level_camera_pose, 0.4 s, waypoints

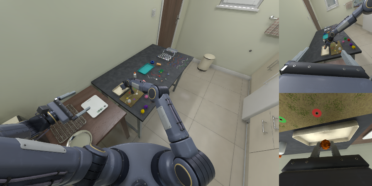R -166 688 662, -47 73 50, -72 0 -69, 33. L -325 423 294, 53 24 82, 70 43 -57, 110. Camera 741, 0 77 64, 100 0 0
R458672416453573550428500431033 L419606323553524582570543443110

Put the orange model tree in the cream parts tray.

R458673416453573550428500431025 L419606323553523582570543443110
